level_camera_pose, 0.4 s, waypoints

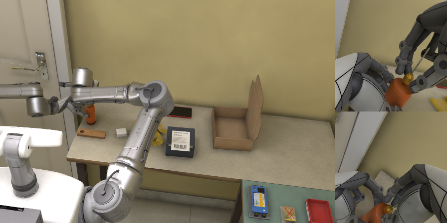R -278 1114 1339, 1 100 0, 10 0 100, 20, tips 16 32 134, 26 69 136, 7 69 135, -11 45 67. L -284 1171 1341, 86 50 -7, -9 1 -100, 34, tips 15 -26 134, 26 -76 135, 7 -76 135, -11 -47 60. Base. Camera 1241, 4 65 76, 100 -6 0
R431778585501600500510500600020t500500500i500500500m500500500r500500500 L429793585586550493491501400034t500500500i500500500m500500500r500500500 B500500500

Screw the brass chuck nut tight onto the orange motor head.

R431779585500600500437500578020m500499500r500499503 L429795585586550493491500400019t505458482i497523493m499521492
